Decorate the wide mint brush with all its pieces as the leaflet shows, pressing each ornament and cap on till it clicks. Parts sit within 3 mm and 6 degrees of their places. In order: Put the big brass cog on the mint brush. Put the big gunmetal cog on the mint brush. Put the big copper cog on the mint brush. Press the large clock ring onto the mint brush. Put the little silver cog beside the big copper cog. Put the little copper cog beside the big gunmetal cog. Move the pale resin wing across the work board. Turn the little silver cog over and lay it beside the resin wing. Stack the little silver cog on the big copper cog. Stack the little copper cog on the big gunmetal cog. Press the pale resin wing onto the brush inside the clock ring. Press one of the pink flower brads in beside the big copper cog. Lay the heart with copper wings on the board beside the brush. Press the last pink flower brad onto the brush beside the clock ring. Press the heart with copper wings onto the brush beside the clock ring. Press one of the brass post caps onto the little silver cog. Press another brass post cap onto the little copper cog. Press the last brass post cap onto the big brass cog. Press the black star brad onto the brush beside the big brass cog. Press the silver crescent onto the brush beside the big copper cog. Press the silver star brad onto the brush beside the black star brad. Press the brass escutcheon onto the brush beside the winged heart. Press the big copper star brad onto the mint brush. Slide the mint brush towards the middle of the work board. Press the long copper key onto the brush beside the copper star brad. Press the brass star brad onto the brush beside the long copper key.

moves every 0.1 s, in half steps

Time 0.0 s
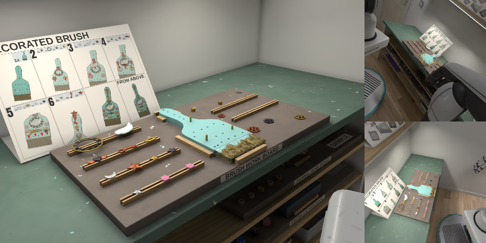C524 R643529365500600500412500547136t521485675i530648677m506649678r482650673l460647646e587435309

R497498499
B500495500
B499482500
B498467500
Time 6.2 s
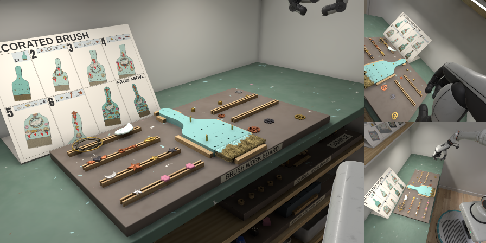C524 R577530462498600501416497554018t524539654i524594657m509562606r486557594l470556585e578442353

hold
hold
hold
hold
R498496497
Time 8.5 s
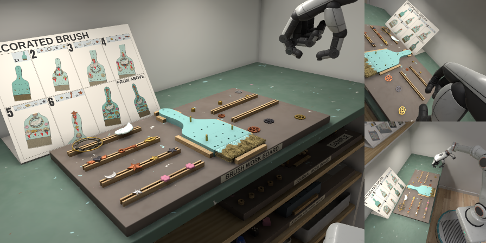C524 R577558462497600502416497554018t524539654i524594657m509562606r486557594l470556585e578467353

R499540498e500542500
R499540498e500542500
R499538498e500542500
R499540498e500542500
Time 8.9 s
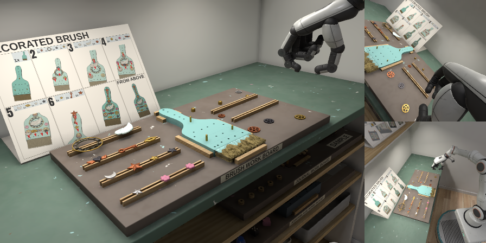C524 R577567462497600502416497554018t524539654i524594657m509562606r486557594l470556585e578476353

R499540498e500542500
R499540498e500542500
R501538497e500542500
R501534497e500540500
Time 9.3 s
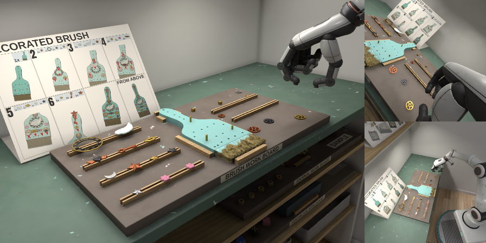C524 R577576462497600502416497554018t524539654i524594657m509562606r486557594l470556585e578485353

R499526498e499538498
R499518498e499528498
hold
hold
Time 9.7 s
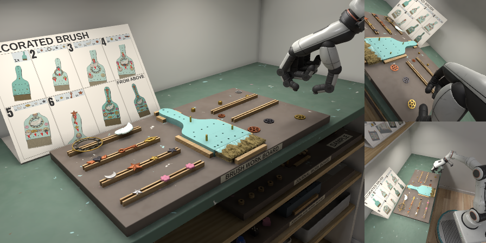C524 R577580462497600502416497554018t524539654i524594657m509562606r486557594l470556585e578491353

hold
hold
R496510501
R494524502
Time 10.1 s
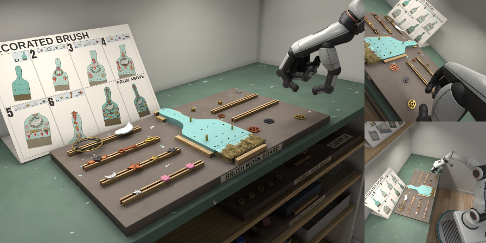C524 R577581462497600502416497554018t524539654i524594657m509562606r486557594l470556585e578491353

R496542501
R497552499
R497544499
R497530499
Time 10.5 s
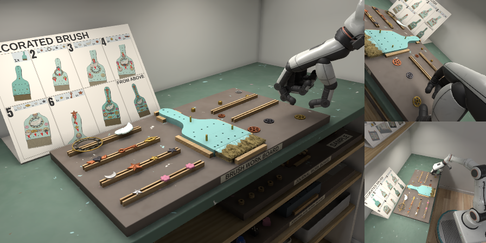C524 R576591463497600501416497554018t524539654i524594657m509562606r486557594l470556585e578493356

R499514498
hold
hold
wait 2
R498506494
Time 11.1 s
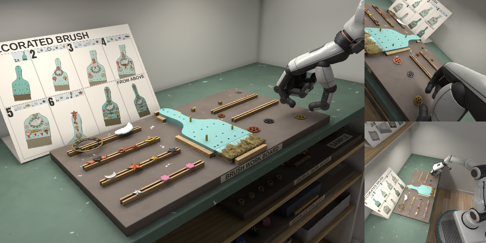C524 R576592463497600502416497554018t524539654i524594657m509562606r486557594l470556585e578493356

R496514491
R493518490
R494516492
R497514495
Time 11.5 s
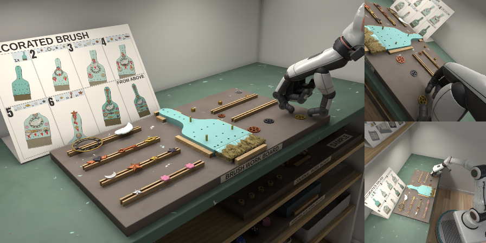C524 R575596461497600502416497554018t524539654i524594657m509562606r486557594l470556585e578493356

R498510497
R499508498
R499506498
hold
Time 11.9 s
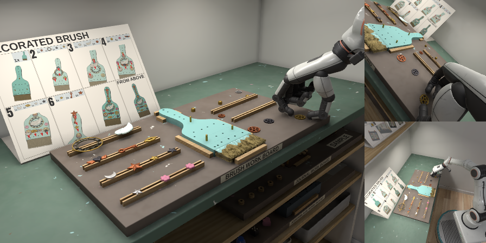C524 R575598461497600502416497554018t524539654i524594657m509562606r486557594l470556585e578494356

hold
hold
R501496497
R501494497t500505500i500497500
Rt501507500i501495500
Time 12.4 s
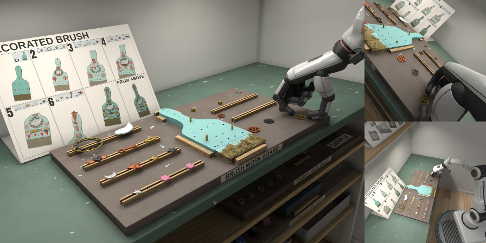C524 R575597461497600502416497554015t524541655i524593657m509562606r486557594l470556585e578493356

Ri501495500
Ri501495500
Ri500495500
Ri500495500
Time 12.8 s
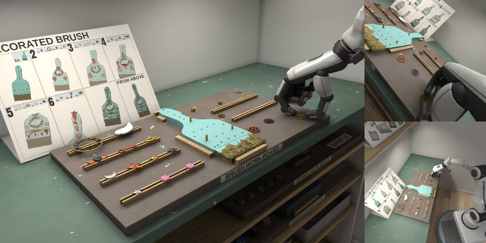C524 R575597461497600502416497554007t525546654i525587657m509562605r486557594l470556585e578493356

Rt500502500i499500500
Rt500503500
Rt500504500
Rt500504500
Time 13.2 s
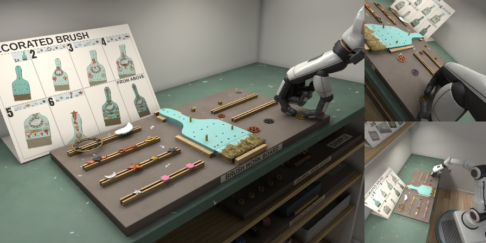C524 R575597461497600502416497554004t525549655i525587657m509562606r486557594l470556585e578493356

Rt500504500
hold
Rt500503500
hold
Rt500503500
hold
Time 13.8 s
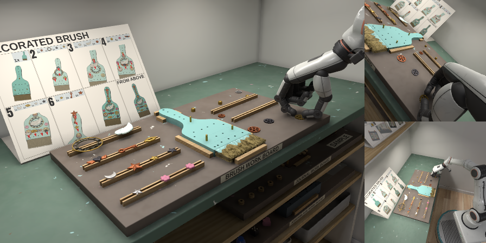C524 R575597461497600502416497554000t525554655i525587657m509562606r486557594l470556585e578493356

Rt500501498i501496498m500500499r499500499l500500499
Ri501495498m500500496r499501497l500500497
Rt500501498i501495498r500500496l500500496
Rt500501499i500497499m500500496r500500496
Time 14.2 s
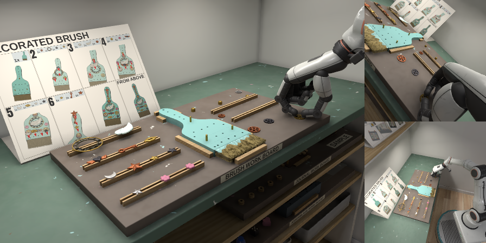C524 R575597461497600502416497554000t525555653i526583655m509562602r486557591l470556582e578493356

Rt500498502i500500502m500500503r500500503l500500502
Rt500501502i500497502m500500504r500500504
hold
Rt499504500i500495500l501500501
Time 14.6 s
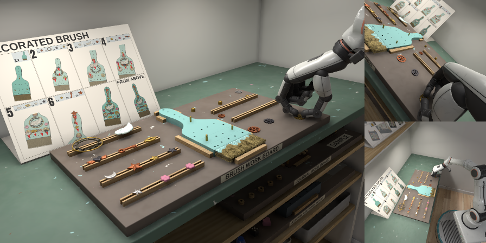C524 R575597461497600502416497554000t525555655i526581657m509561605r486557594l469556584e578493356

R499498498t500497500i500501500
Rt500490500i499507500
Rt500483499i498514499
hold
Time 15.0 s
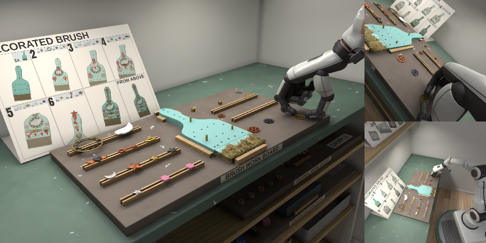C524 R575597461497600502416497554012t524543654i525590657m509562605r486557594l470556585e578493356

Rt500493500
hold
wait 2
R499496498
R499490498
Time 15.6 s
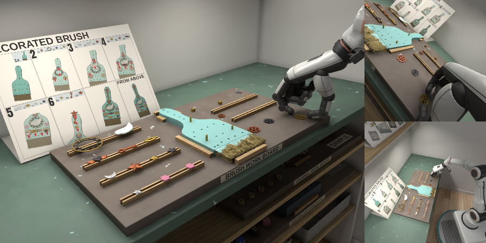C524 R575597461497600502416497554018t524539655i524594656m509562605r486557594l470556585e578493356

R500480500
R501472502
R502466503
R505476507
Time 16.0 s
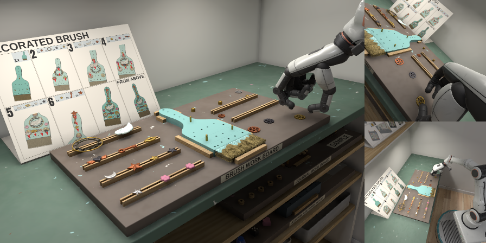C524 R575592462497600502416497554018t524539655i524594656m509562605r486557594l470556585e578492355

R505496507
R502508503
R500504500
hold
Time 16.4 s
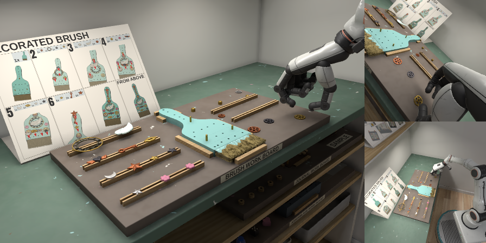C524 R576592463497600502416497554018t524539655i524594656m509562605r486557594l470556585e578493356

hold
R497506495
R494514492
R494518492
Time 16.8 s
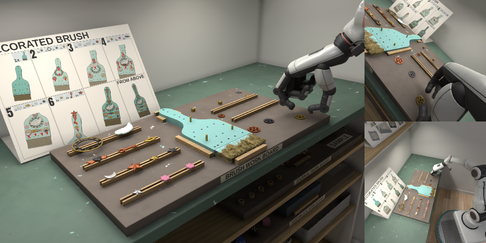C524 R576594462497600502416497554018t524539655i524594656m509562605r486557594l470556585e578493356

R494518492
R497516495
R498510497
R499508498501500502500
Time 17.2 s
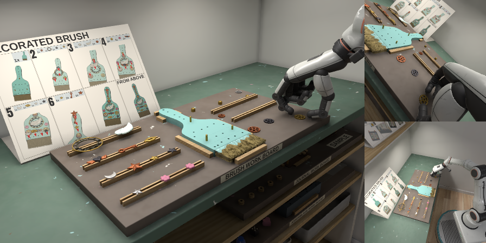C524 R575597461497600502416497554018t524539655i524594656m509562605r486557594l470556585e578493356

R499506498
hold
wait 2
R499496498
R499494498t500504500i500497500
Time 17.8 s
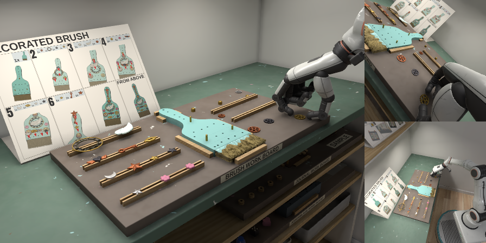C524 R575598461497600502416496554018t524539655i524594656m509562605r486557594l470556585e578493356

Rt500506500i501495500
hold
Ri501495500
Ri500495500
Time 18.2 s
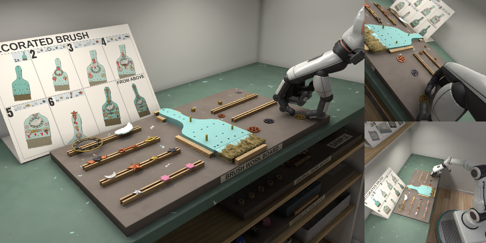C524 R575597461497600502416496554010t524545655i525590656m509562605r486557594l470556585e578493356

Rt500501500i500495500
Rt500502500i500495500
Rt500503500i501495500
Rt500504500i501495500
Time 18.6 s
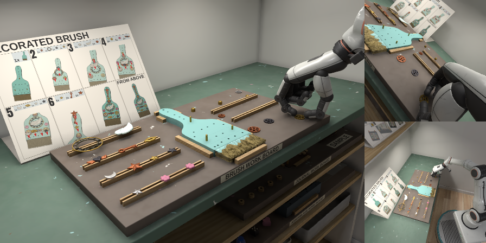C524 R575597461497600502416496554005t524547655i525584657m509562605r486557594l470556585e578493356

Rt500504500i501495500
Rt500504500i500495500
Rt500504500i500495500
Rt500504500i500495500
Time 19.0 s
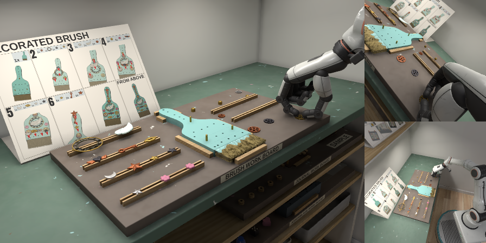C524 R575597461497600502416496554000t524551655i526578657m509561605r486557594l470556585e578493356

Rt500504500
Rt500502498i500498498r500500499
Rt501506496i501494496m500500497r500501496l500500497
Rt501509494i502491494m500500495r500500496l501500496
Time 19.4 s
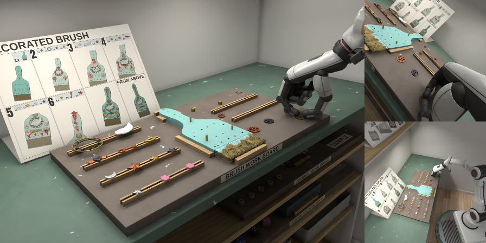C524 R575597461497600502416496554000t524552655i526577657m509562605r486557593l470556584e578493356

Rt501510495i502490495r500500496
Rt501511495m500500495r500500496l501501496
Rm500500496r500500496
Rm500500496r500501496l501501497
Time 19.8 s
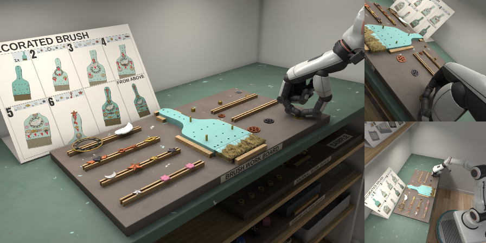C524 R575597461497600502416496554000t525556653i527573654m509562598r486557587l470557579e578493356

Rt501507497i501493497m500500496r500501496l500501497
Rm500500496r500501496l500501497
Rm500500496r499501496l500501497
Rt501508497i501493497m500501496r499501497l500501497
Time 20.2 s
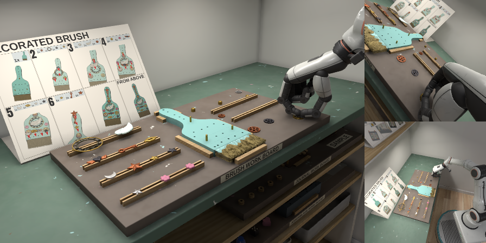C524 R575597461497600502416496554000t525556653i527572655m509562593r486558583l470558575e578493356

Rr499501497
Rr500501499
Rt501500499i500502499m500500503r500499502l501499502
Rt500488501i498515501m499499511r500499506l501498508
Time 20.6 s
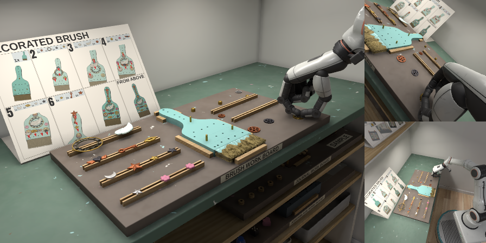C524 R575597461497600502416496554000t525556653i527574655m509562592r486558582l470558574e578493356

Rt499482501i497522501m499499508r500499512l500498506
Rt499484501l500499504
Rm500500503r500500506l500500502
Rm500500506r500500503l501500502
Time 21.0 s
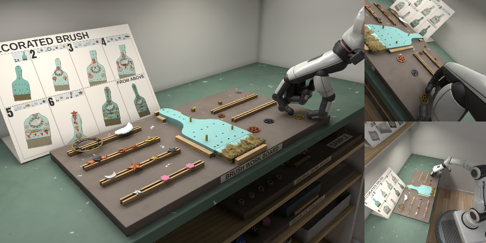C524 R575597461497600502416496554018t524539654i524594656m509561601r486557593l469556580e578493356

Rr500500501l500500502
Rl500500502
Rt500501500l500500502
R499494498l501500502
R499486498
